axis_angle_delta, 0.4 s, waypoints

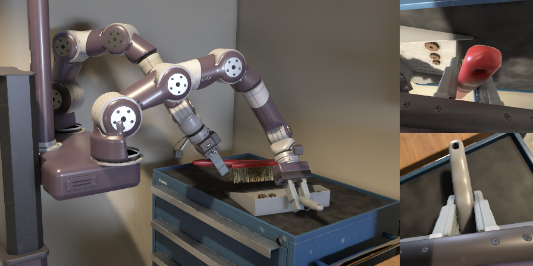R 503 -410 991, -17 -61 -78, -97 25 1, 26. L 429 -147 1042, 55 -17 -82, 29 96 0, 26. Camera -419 -1194 1435, 58 79 -21, 81 -59 2

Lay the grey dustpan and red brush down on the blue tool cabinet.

right position: 0.0 0.0 0.0; rotation: 0.11 0.99 -0.02 0.3; gripper: 0.0
left position: 3.1 5.6 -0.9; rotation: 0.05 -0.02 1.00 1.9; gripper: 0.0
